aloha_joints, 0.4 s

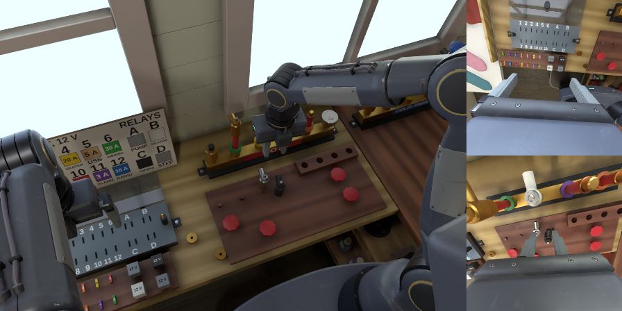R joints -22 36 -2 97 -21 56 41, 461 -78 125, 0 0 -100, -12 -99 0, 32. L joints 1 -5 -8 102 -21 80 -6, 337 350 278, 0 0 -100, 0 -100 0, 110. Torso joints 495. Base. Camera 38 193 884, 49 -19 -85, -35 -94 1
[0.015, -0.089, -0.147, 1.782, -0.364, 1.401, -0.108, 1.00, -0.391, 0.627, -0.034, 1.692, -0.371, 0.981, 0.718, 0.29, 0.495, 0.000, 0.000, 0.000]

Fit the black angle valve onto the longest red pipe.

[0.015, -0.089, -0.147, 1.782, -0.364, 1.401, -0.107, 1.00, -0.455, 0.604, -0.093, 1.920, -0.391, 0.788, 0.930, 0.29, 0.495, 0.000, 0.000, 0.000]
